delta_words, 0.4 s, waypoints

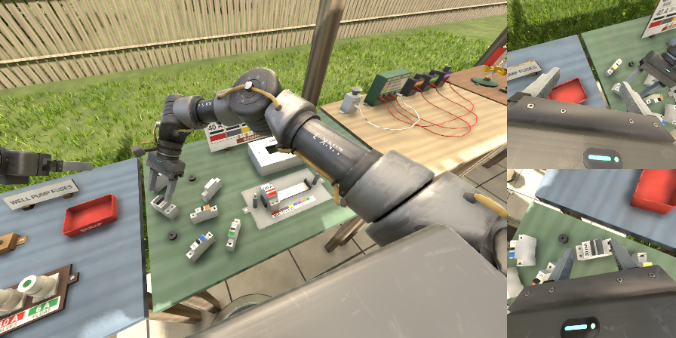R -298 491 330, -32 78 -54, -86 0 51, 66. L -482 348 320, 9 77 64, 99 0 -14, 110. Base. Head -20 49. Camera 1454, 0 75 66, 100 0 0

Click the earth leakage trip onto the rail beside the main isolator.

R left 7 down 41 near 11 tipaway 0 close 13 L right 0
